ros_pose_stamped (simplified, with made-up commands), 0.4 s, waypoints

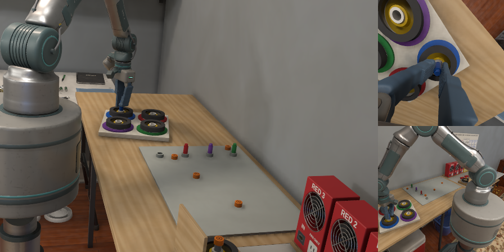R 368 491 71, 0 0 -100, -39 92 0, 14. Base. Camera 40 -1373 676, 30 89 -33, 95 -28 11
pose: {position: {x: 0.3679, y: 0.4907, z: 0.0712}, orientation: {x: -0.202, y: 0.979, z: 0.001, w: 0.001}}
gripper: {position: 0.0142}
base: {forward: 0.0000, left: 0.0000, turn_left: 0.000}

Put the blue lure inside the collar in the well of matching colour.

pose: {position: {x: 0.3678, y: 0.4903, z: 0.0583}, orientation: {x: -0.202, y: 0.979, z: 0.000, w: 0.002}}
gripper: {position: 0.0000}
